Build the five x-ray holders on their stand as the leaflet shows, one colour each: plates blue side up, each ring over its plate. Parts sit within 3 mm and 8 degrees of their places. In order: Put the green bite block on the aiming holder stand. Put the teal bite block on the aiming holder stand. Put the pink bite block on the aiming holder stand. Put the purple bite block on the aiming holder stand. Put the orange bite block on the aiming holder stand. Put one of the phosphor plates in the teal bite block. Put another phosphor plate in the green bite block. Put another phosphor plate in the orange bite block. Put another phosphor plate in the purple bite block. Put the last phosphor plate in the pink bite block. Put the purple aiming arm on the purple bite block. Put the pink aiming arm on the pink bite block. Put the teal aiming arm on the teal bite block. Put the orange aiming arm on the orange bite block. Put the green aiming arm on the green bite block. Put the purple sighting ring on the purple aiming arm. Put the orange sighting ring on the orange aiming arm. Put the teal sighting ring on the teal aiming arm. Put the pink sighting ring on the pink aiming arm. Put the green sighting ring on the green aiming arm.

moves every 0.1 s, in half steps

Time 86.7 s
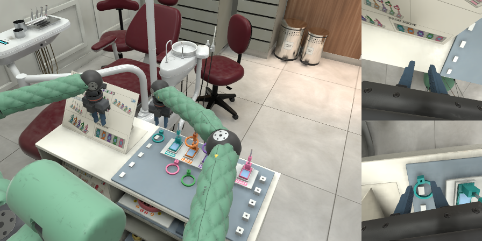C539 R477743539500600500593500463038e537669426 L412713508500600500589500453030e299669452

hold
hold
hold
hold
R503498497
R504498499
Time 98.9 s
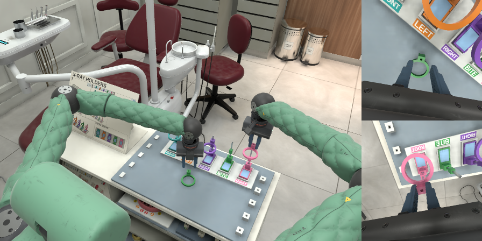C539 R577716476500600500411500546018e611633356 L511743472500600500600500496037e388669490

R494496500 L496500501
R494496500
L496498499
hold
hold
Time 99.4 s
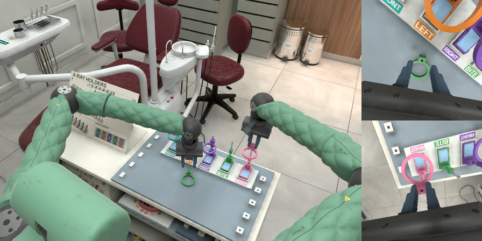C539 R577716476500600500411500546018e611633356 L511744472500600500600500496037e387669490

R500502500500502500500
R500510500 L499500498
R500526500e497518522 L498522501
R498538501e497524524 L498544501
R499548503e498532526 L497546499
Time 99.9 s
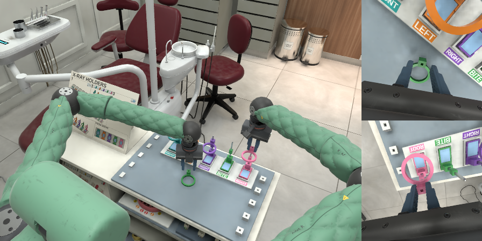C539 R577723477500600500411500546018e611634358 L511750473500600500600500496037e387671490

R499554503e498536526 L497538499
R501536502 L499522498
R499516498502500499513 L499510498500502500474
hold
L497498499500500500500
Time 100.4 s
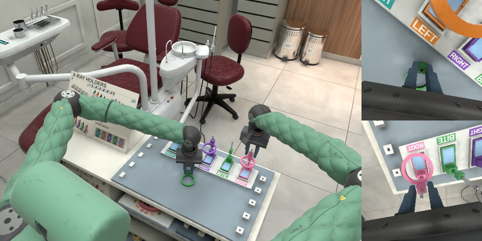C539 R577730477500600501411500546031e612638359 L511754473500600500600500495017e388675490

hold
R498494501 L499494498
R498468501 L502472499500500500493
R501438497 L504448501
R513418489 L516424503500504500500e516468499
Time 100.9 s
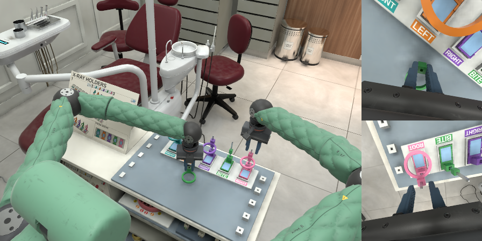C539 R578722477500600500411500546031e611636358 L512748473500600500600500495017e388672490

R531418478500500500529e502478480 L532412507500510500500
R557434463 L554408517500514500500
R581454451 L568412522500516500500
R590480446 L582424526500520500500
R589490449 L587428529500522500500
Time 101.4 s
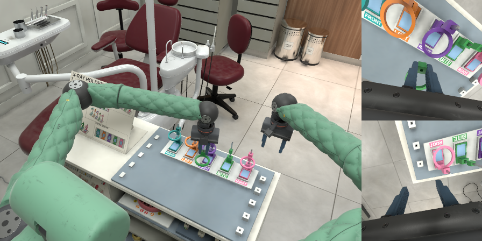C539 R595710466500600501411500546060e617632344 L529726478499600500598500480017e401662489

R570500457e519518469 L589438530502524499500
R550502467e512514484 L590444532502524499500
R526498481 L590454532502524499500
L588466531501522497500
L571488524501518497500e587508483
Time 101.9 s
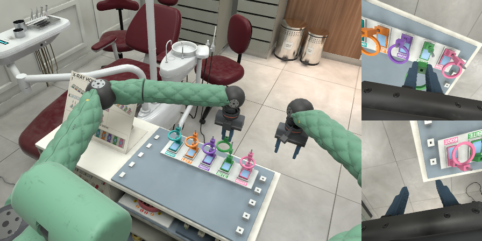C539 R605711460500600501411500546060e621634335 L553715486500600500592500460017e423658485

L550504518502514499500
R497496497500498500500 L523508507502508499500
hold
L496496499
R496496499
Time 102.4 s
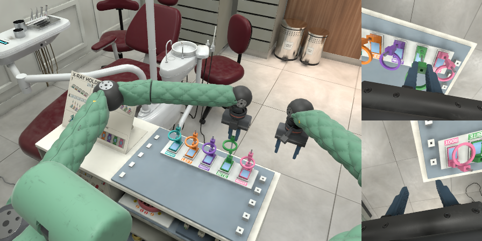C539 R605711460500600501411500546060e621634335 L558716487500600501590501456017e430658483

hold
hold
L500504500500504500500
L501512502499508498500
L498526501
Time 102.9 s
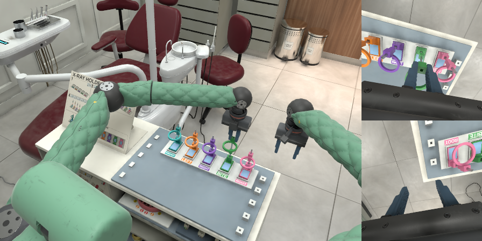C539 R605711460500600501411500546060e621634335 L558718488500600500588500452017e431660483

L496536501
L496548499
L496552499e515532500
L496538499e518522498
L497516499500500500513e514518498
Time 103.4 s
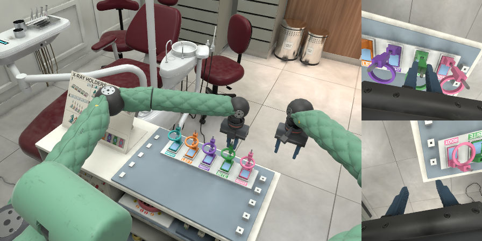C539 R605711460500600500411500546060e621634335 L558730488500600500588500452017e430665484

Le514516498
hold
hold
L497492499
L497474499
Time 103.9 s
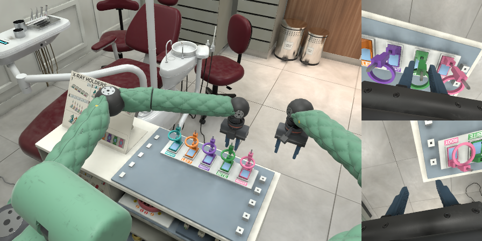C539 R605711460500600500411500546060e621634335 L558729488500600500588500452030e430665484

L496454495
L483444472
L467444443500498500529
L454452420e472476503
L448460410500498500500
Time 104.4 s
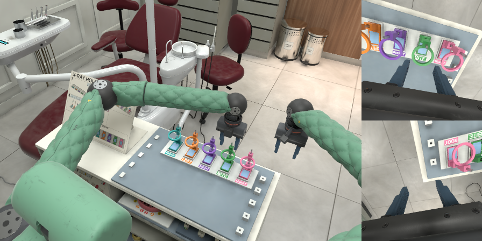C539 R605711460500600501411500546060e621634335 L551717476500600501588500453059e425659485

L448466401500498500500
L447472399e476490503
L448478403498498501500e480488502
L449484411e482492502
L457492424498498501500
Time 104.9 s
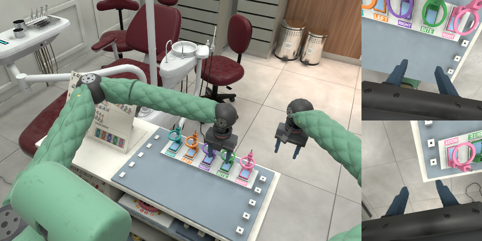C539 R605711460500600500411500546060e621634335 L537711452500600501589500455059e416653486

L467500443498498501500
L481500468
hold
hold
L497498499
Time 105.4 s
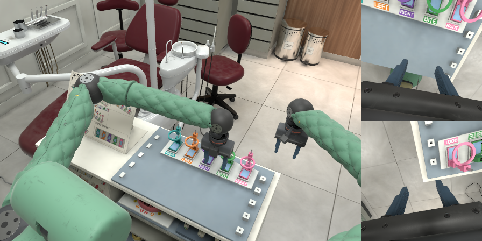C539 R605711460500600500411500546060e621634335 L534712446500600500589500455059e414653486

hold
hold
hold
L495496497
hold
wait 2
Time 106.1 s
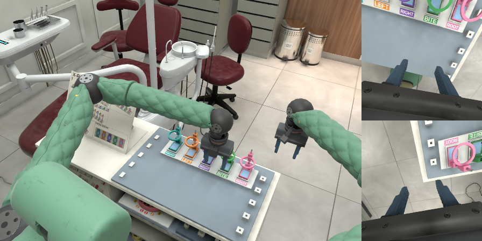C539 R605711460500600500411500546060e621634335 L534712446500600500589500455059e414653486

hold
hold
hold
hold
hold
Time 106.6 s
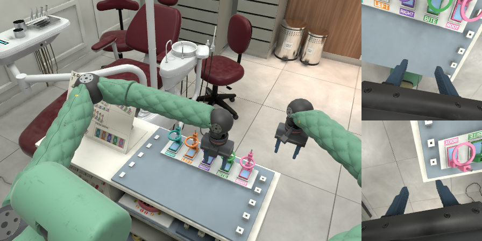C539 R605711460500600500411500546060e621634335 L534712446500600500589500455059e414653486

done
